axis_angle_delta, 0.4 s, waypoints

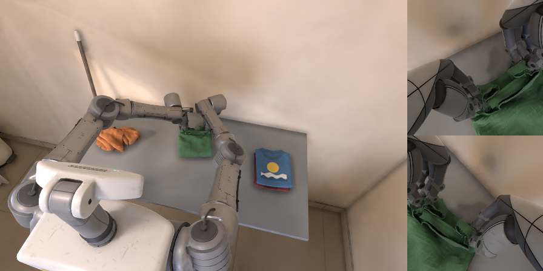R 797 -87 48, -36 0 -93, 89 30 -34, 0, tips 19 51 131, 25 66 135, 6 60 134, -11 58 131. L 769 33 47, -33 -16 -93, -93 -11 35, 0, tips 19 -50 132, 26 -63 137, 7 -60 136, -11 -59 129. Base. Camera -61 -253 1104, 60 13 -79, 22 -97 1

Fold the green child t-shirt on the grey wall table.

right position: 0.0 0.0 -0.2; rotation: -0.81 0.32 -0.50 0.4; thumb: 0.2 2.4 -1.3; index: -0.3 -2.0 -0.8; middle: 0.0 -0.7 -0.4; ring: 0.0 0.0 0.0
left position: 0.0 0.1 -0.1; rotation: 0.65 -0.75 0.15 0.3; thumb: 0.3 -2.8 -1.5; index: -0.5 2.4 -1.1; middle: -0.1 1.1 -0.6; ring: 0.0 0.0 0.0
base: 0.0 0.0 0.0
